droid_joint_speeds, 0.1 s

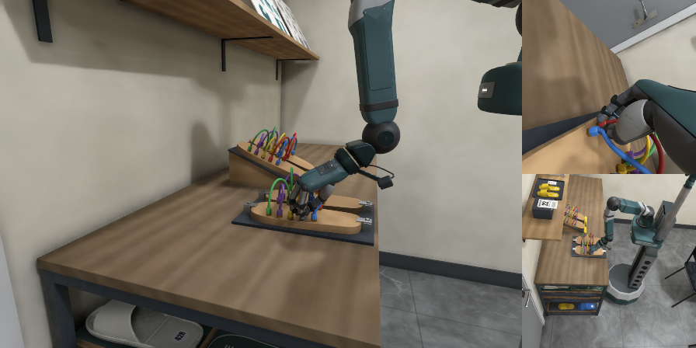R joints -25 64 127 -60 -27, 464 187 46, 35 -14 -93, 68 71 15, 0, tips 10 41 123, 25 52 124, 7 58 125. Torso joints 784. Base. Camera 219 822 307, 48 -84 -25, -87 -50 1

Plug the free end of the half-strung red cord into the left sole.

[0.00, 0.00, 0.00, 0.00, 0.00, 0.92, -0.006, -0.096, 0.025, 0.007, 0.063, 0.011, 0.001, 0.055, 0.015, 0.000, 0.000, 0.000, 0.00]
